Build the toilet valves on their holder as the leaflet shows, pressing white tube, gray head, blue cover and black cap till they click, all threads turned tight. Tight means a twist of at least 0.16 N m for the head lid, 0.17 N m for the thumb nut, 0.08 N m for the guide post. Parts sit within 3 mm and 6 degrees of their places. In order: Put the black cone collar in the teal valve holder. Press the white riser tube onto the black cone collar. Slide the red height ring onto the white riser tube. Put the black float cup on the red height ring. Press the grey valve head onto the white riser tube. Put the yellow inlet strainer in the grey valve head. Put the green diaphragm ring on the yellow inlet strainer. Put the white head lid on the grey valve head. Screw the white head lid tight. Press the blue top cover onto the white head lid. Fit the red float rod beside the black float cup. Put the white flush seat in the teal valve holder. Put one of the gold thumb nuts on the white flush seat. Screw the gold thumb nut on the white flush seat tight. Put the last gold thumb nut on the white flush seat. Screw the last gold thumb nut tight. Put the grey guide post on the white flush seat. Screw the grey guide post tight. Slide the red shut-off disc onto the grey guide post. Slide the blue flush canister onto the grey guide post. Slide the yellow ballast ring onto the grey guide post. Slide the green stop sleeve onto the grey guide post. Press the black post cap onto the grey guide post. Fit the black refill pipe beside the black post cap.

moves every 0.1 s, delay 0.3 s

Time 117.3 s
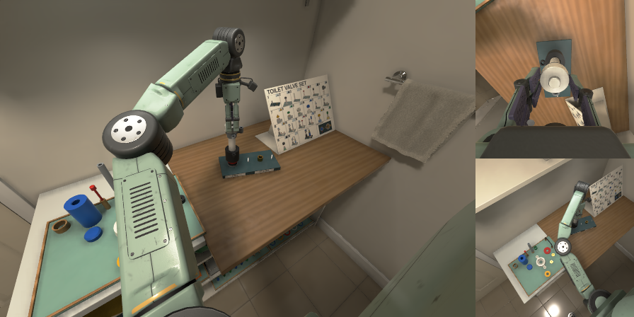C540 R492583397501600500507500600049e451553322

R499501500500557501500
R499500500500556500500
R499500500500557500500
R499500500500558500500
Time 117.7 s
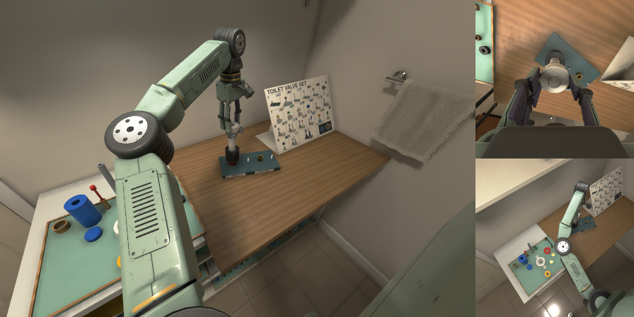C540 R492583397500600500578500562049e452553322

R499500500500553500500
R500500501500534501500
R500500501500514501500
hold
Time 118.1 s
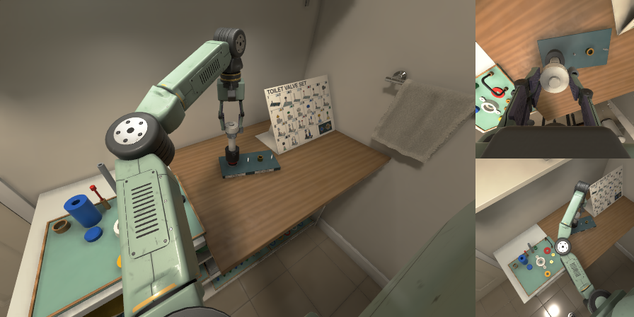C540 R492583396500600499599500488049e452554322

hold
R499500501500488500511
R499500501500475500500
R499500501501460501500
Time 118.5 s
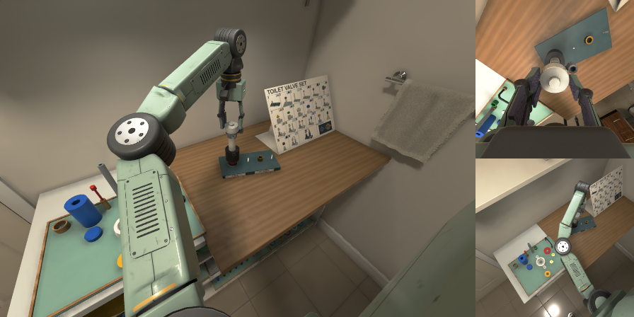C540 R492583397499600499597500476049e452554323

R500500500501449501500
R501500499500443500500
R501500500500442499500
R500500500500443500500
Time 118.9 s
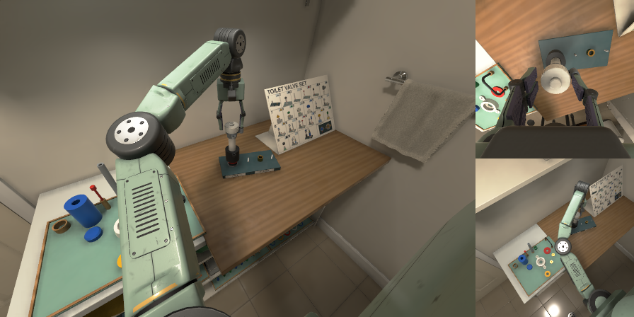C540 R491583397499600500596501527060e452553322

R500499500500442500500
R500499500500443500500
R499500500500443500500
R500501500500442500500
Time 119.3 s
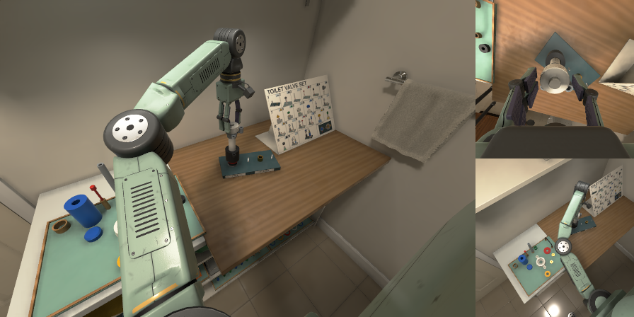C540 R492583397500600499544501590060e452551321

R500500500500443500500
R500500500501442500500
R500500500501442500500
R500500499500443500500
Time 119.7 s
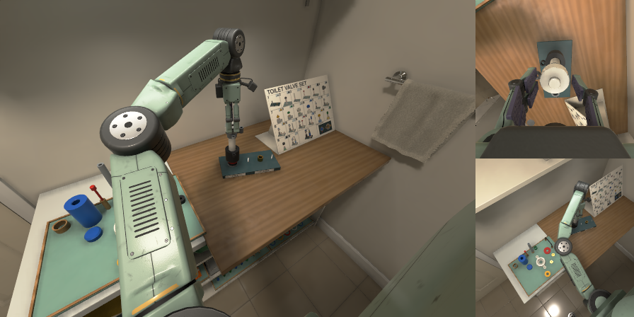C540 R492583397501600499465501594060e452550321

R500500500500443500500
R500499500500442500500
R500500500500442500500
R500500500500443500500
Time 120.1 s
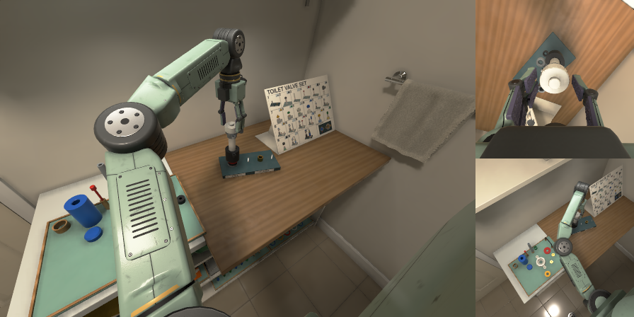C540 R491583397500600500407500537060e451547319

R500500500500443500500
R501499500500442500500
R500500500500442500500
R500500500500443500500
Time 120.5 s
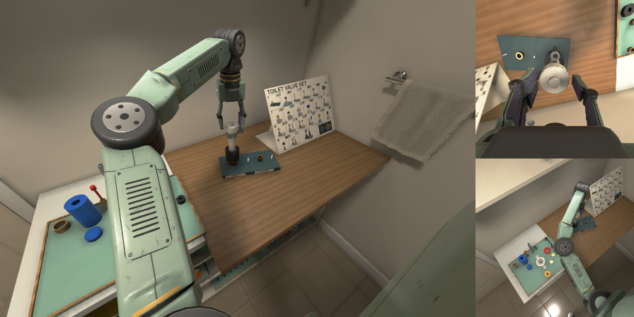C540 R491583397500600501410500456060e452544318

R500500500500443500500
R500500500500442500500e501500500
R501500500501443500500
R500501500500442500500
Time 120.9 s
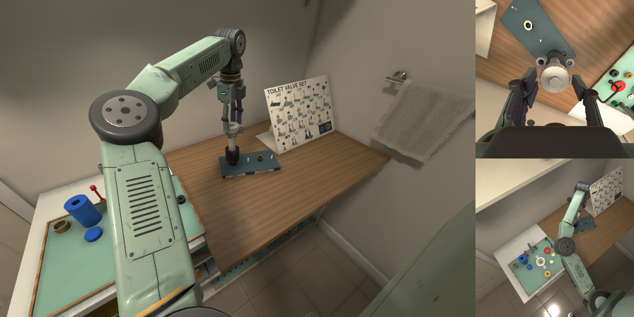C540 R491583397499600500472500404060e453541317

R500499500500445500500
R500499500500466500500
R500500500500486500500
hold
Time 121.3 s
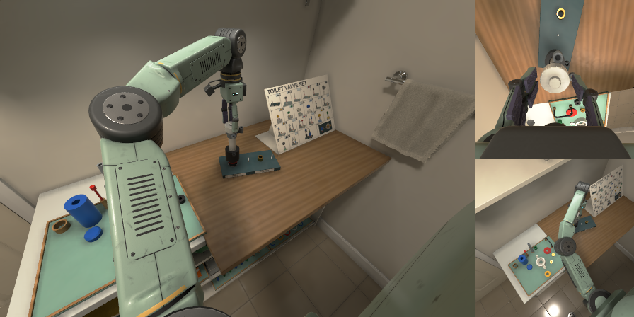C540 R492583397499600500550500413060e454540317

hold
R500500500500512500485
R500500500500525500500
R500501500500540500500
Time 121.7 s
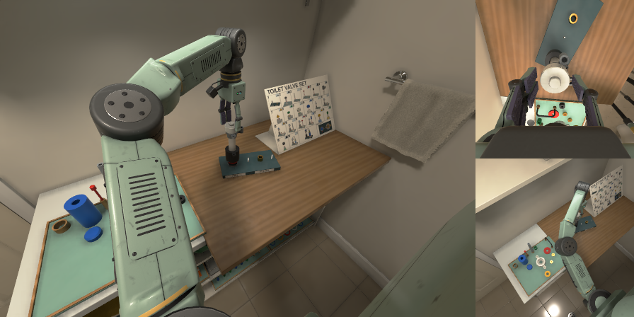C540 R492583397499600500561500420060e454539316

R500501500500551500500
R499501500500556500500
R499501500500557500500
R499501500500557500500
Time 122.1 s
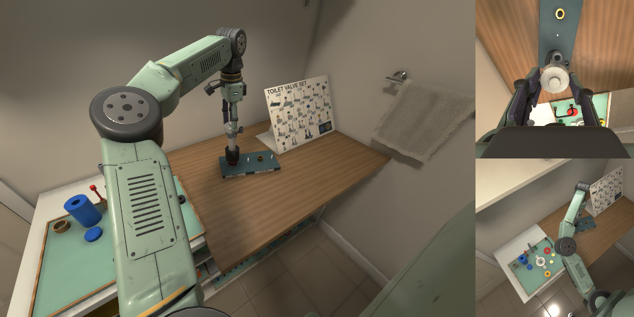C540 R492583397499600500512500401049e453541317

R500501500500559500500
R500501500500557500500
R499501500500558500500
R499501500500557500500
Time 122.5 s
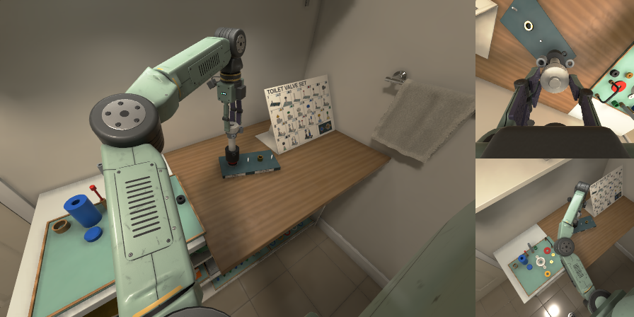C540 R492583397500600501436500423049e452544318

R499501500500557500500
R500501500500559500500
R500501500500557500500
R500501500500557500500
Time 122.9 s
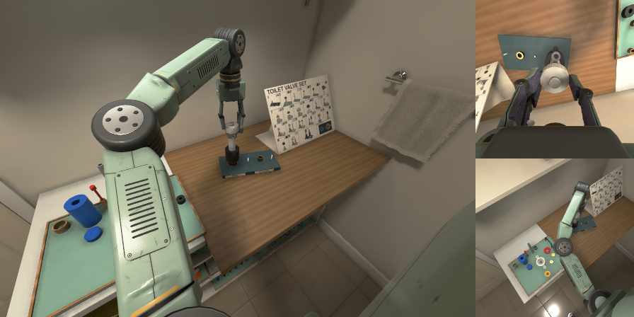C540 R491583396501600501400501496049e451547319

R500501500500557500500
R500501500500559500500
R500501500500559501500
R500501500500557501500
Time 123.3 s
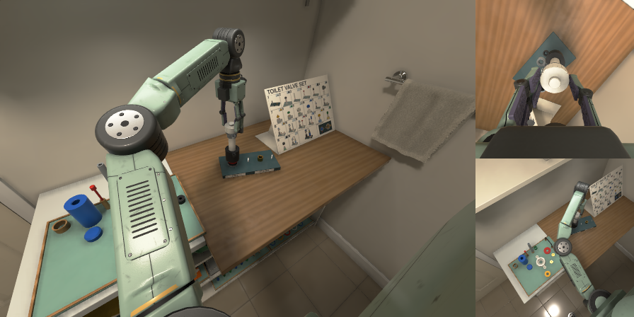C540 R491583397501600500429501570049e451550320

R500501500500558500500
R500501500500558500500
R500501500500558500500
R500501500500558500500
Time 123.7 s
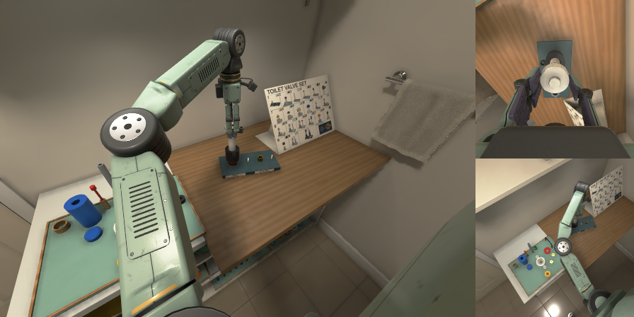C540 R492583397500600500504500600049e451552321

R500501500500557500500
R500501500500558500500
R500501500500557500500e501498501
R500501500500558500500
